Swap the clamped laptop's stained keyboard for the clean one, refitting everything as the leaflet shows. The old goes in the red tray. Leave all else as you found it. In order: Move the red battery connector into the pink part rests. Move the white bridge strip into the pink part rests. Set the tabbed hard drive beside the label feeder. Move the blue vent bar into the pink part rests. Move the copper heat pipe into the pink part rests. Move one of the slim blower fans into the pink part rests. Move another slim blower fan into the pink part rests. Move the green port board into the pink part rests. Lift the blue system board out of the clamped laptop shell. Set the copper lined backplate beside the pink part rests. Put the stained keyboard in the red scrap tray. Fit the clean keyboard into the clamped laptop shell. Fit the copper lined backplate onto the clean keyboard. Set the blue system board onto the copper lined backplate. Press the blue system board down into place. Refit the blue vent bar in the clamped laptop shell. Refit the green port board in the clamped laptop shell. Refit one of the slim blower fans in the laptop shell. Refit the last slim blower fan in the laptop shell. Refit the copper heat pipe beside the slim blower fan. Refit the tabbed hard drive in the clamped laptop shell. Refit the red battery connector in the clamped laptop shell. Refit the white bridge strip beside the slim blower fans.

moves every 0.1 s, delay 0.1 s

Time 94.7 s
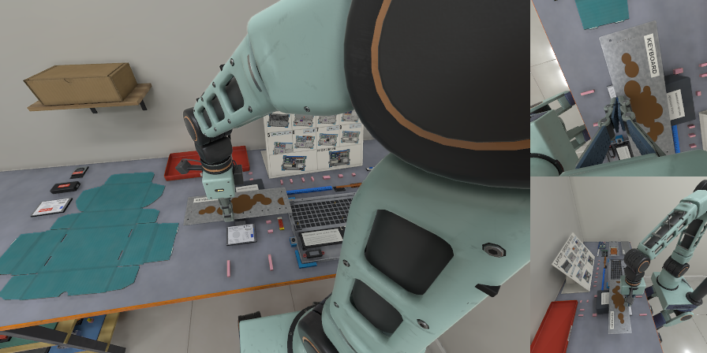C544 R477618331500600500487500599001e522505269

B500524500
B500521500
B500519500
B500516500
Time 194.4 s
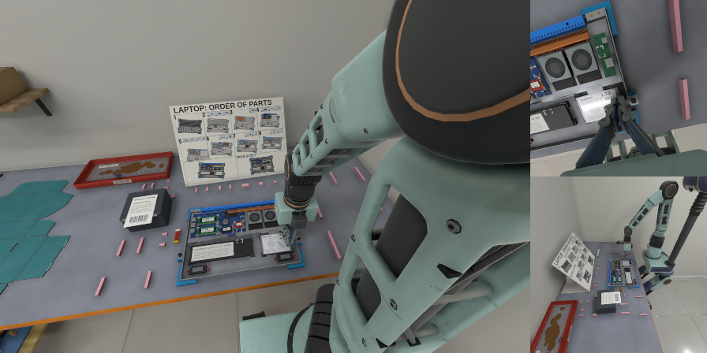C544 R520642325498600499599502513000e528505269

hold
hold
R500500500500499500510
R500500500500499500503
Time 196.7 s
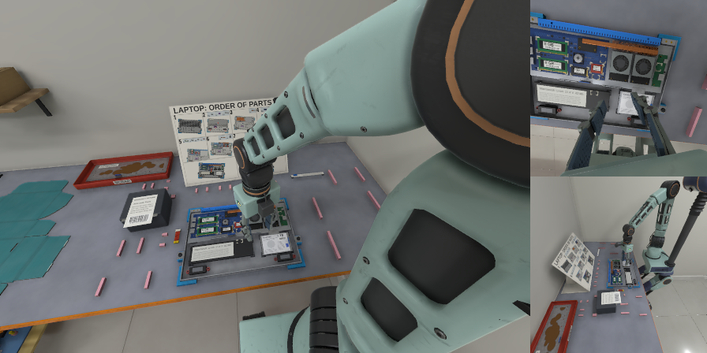C544 R494631327501600501582499557056e525505268

R464500502501482500500
R465500501501482500500
R465501501501482500500
R464501502501482500500e473506499
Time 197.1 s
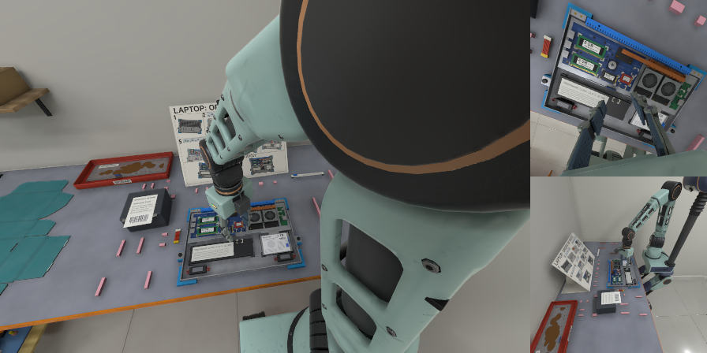C544 R478631328501600502563497577056e513506269

R464500502501482500500
R464500502501482500500
R465500503501482500500
R465500502501482500500
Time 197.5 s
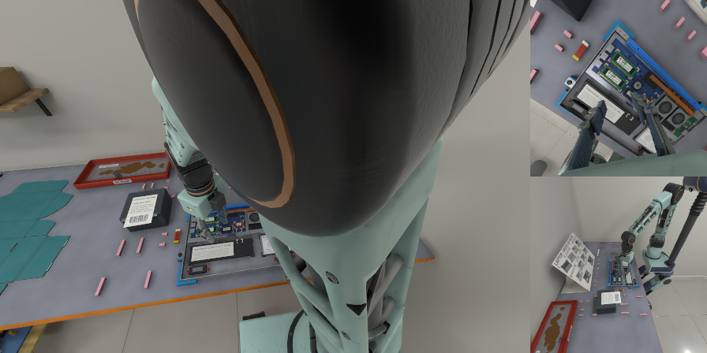C544 R463631329501600504540496592056e502509269

R464500502501482501500
R464500502501482501500
R464500502501482500500
R465501502501482500500
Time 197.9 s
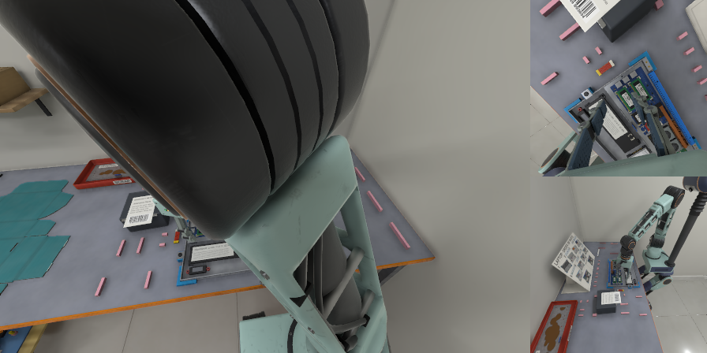C544 R449631331500600506517494598056e496512270

R468503502501483500500e480510503
R473505502501486500500e481510502
R481510501500490500500
R490515501500495500500
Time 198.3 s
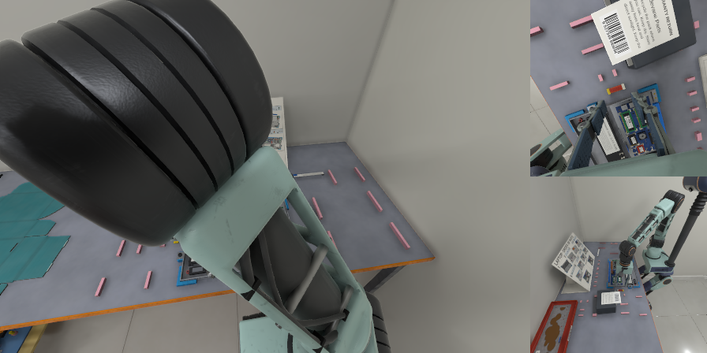C544 R434632331500600507490493599056e485518273

R496516500
R499514499
R500509500500500501500
R500504500
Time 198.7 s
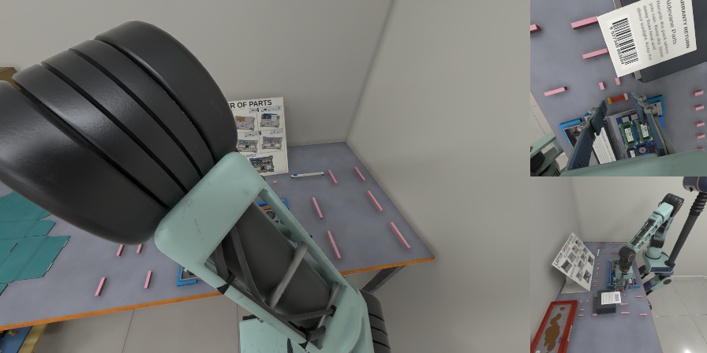C544 R433639332500600507487493599056e482520274

R500501500
hold
hold
R500502500
R500504500
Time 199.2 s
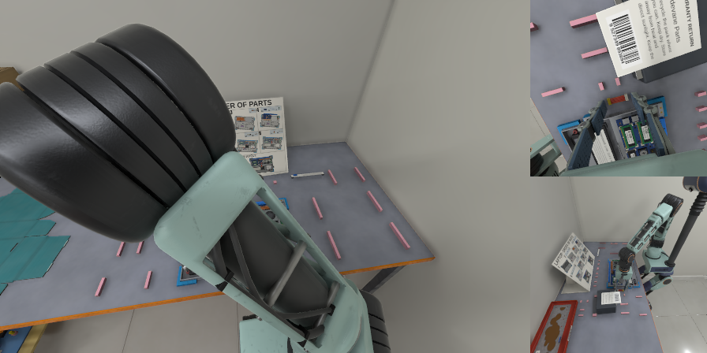C544 R432639332499600507487493599056e482520274

R500506500
R500507500
R500506500
R500503500
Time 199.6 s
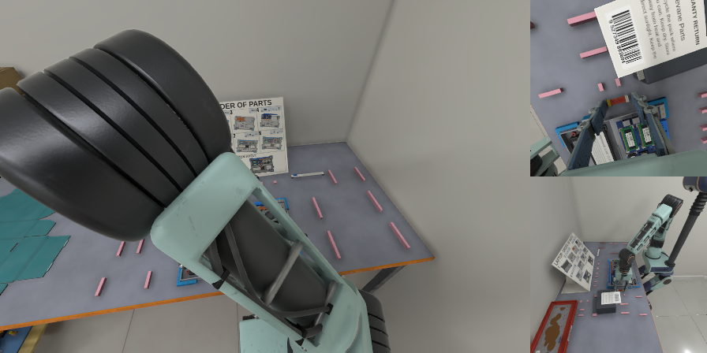C544 R432642332499600507487493599056e481521275

R500501500
R500500500501500500478
hold
hold
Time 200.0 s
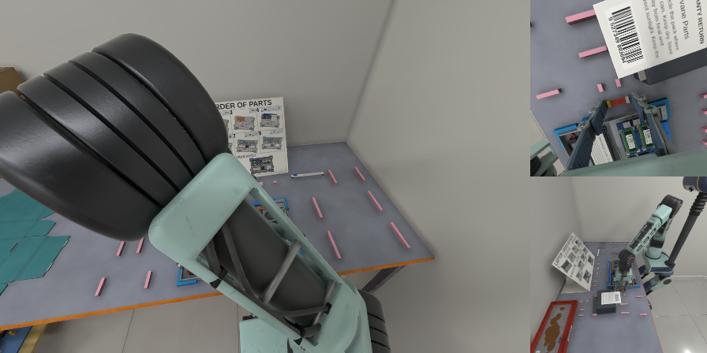C544 R432643332499600507487493599055e481521275

hold
hold
hold
hold
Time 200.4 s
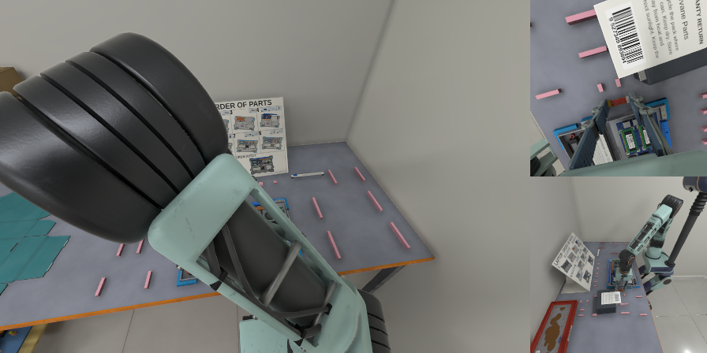C544 R432642332499600507487493599045e481521274

hold
R500498499
R500494499
R500487500
R500480501
R503478500
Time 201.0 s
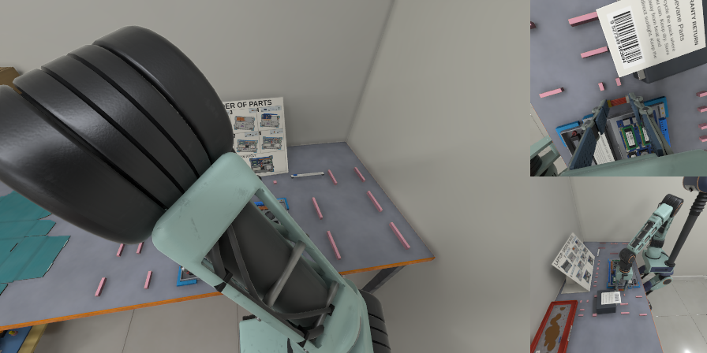C544 R432638331499600508487492599045e483519273

R509480500
R521488499499500500500
R533494500498500500500
R543498500498500499500e524488498
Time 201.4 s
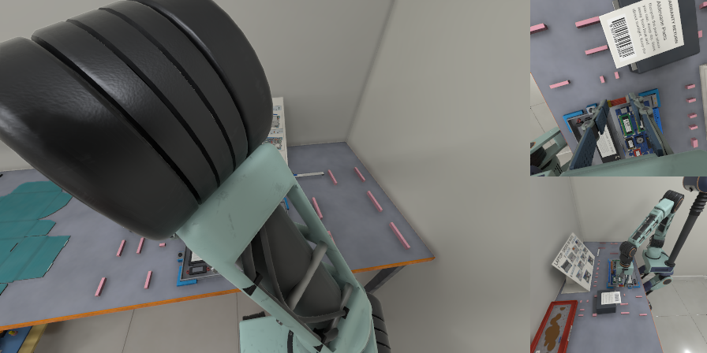C544 R439632331499600507487493599045e492514273

R549500500498500499500e526488497
R551500499498500499500
R552500500498500499500
R551500499498500499500
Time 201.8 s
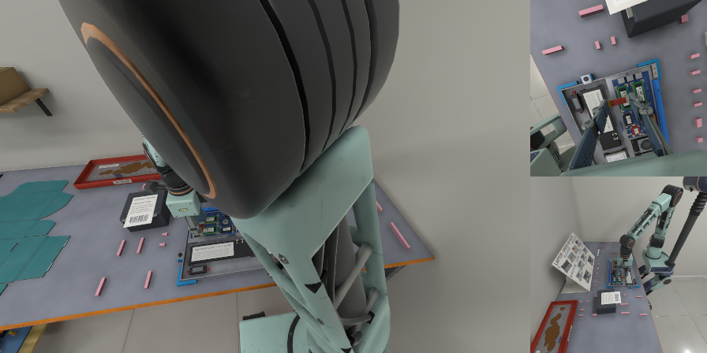C544 R457631331499600504487496599045e501510272

R548501499498500499500
R540504499
R530508500499500499500
R517511500
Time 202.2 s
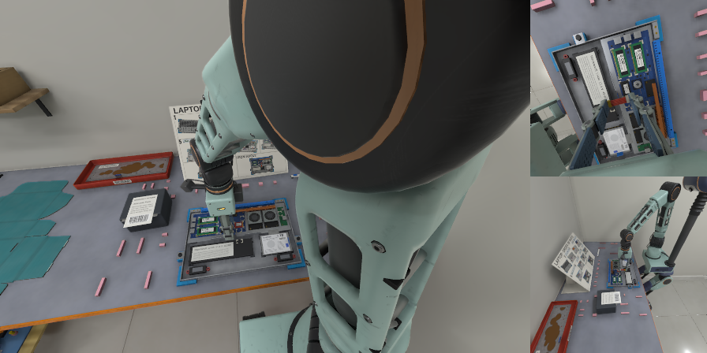C544 R477632330499600502487498599045e513507271

R508511500
R502508500500500499500
R500504500
hold
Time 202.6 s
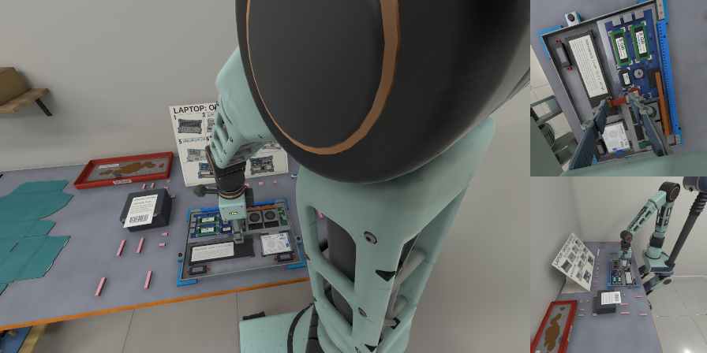C544 R482637330500600501487499599045e512507273

R500501500
hold
hold
hold
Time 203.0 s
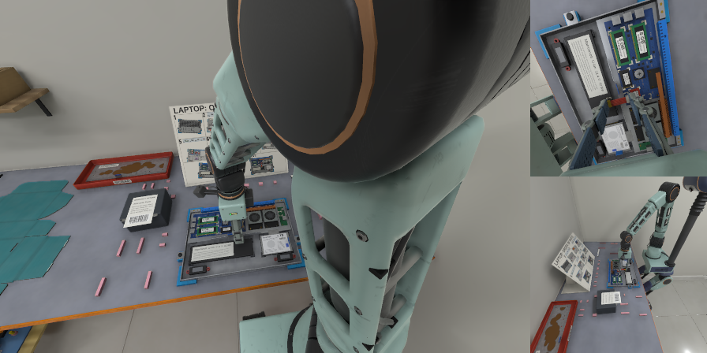C544 R482637330500600501487499599045e512507273

R500501500
R500502500
R500504500499500500500
R500505500
R500504500
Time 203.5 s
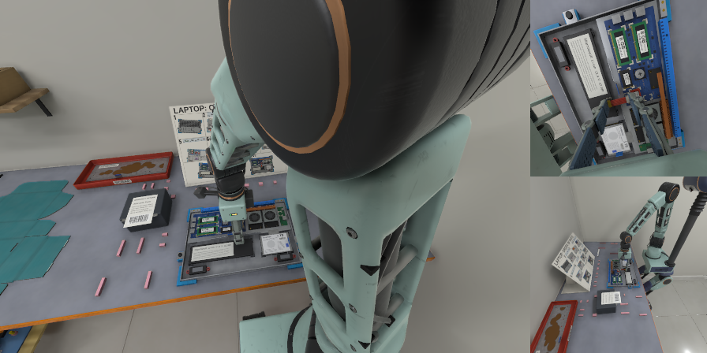C544 R482638330500600500487500599045e511507273

R500502500
hold
hold
hold
R500500500500500500510
